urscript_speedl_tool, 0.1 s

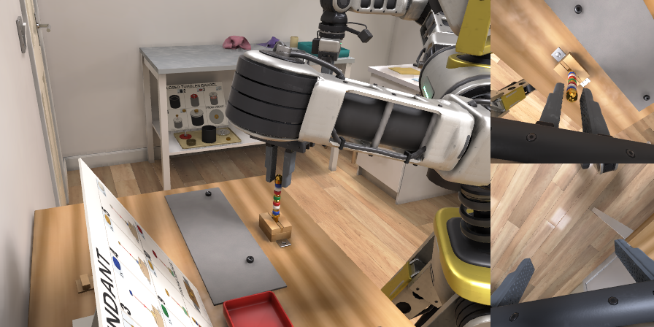R 222 299 1107, 0 100 0, -26 0 -96, 110. L 78 380 728, -1 100 -1, -83 0 56, 24. Base. Camera 506, 2 44 90, 100 -4 0

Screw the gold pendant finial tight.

speedl(in_tool([0.000, 0.000, 0.000, 0.00, 0.00, 0.00]), a=5) # right
rq_move(0) # right
speedl(in_tool([0.000, 0.000, 0.000, 0.03, -0.03, -2.18]), a=5) # left
rq_move(200) # left
set_base([0.000, 0.000, 0.00])
